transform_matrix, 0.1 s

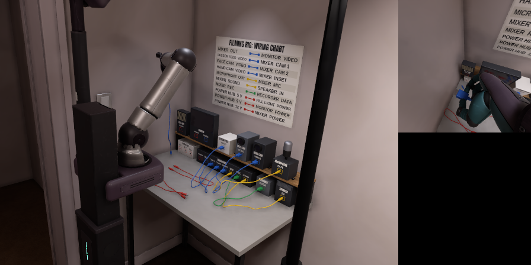R 494 394 437, -27 50 -82, 96 6 -27, 6, tips 20 32 107, 18 62 108, 6 45 63, -10 41 58, -20 38 54. Base. Camera -591 -1021 858, 66 67 -34, 72 -69 5
matrix: 0.085 0.960 -0.267 0.494 0.862 0.064 0.503 0.394 0.500 -0.273 -0.822 0.437; gripper: 0.006; thumb: 0.020 0.032 0.107; index: 0.018 0.062 0.108; middle: 0.006 0.045 0.063; ring: -0.010 0.041 0.058; little: -0.020 0.038 0.054
base: 0.000 0.000 0.000

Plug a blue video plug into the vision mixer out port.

matrix: 0.104 0.963 -0.248 0.494 0.862 0.037 0.506 0.395 0.496 -0.267 -0.826 0.445; gripper: 0.000; thumb: 0.022 0.059 0.088; index: 0.024 0.034 0.088; middle: 0.006 0.044 0.063; ring: -0.010 0.041 0.057; little: -0.020 0.038 0.055
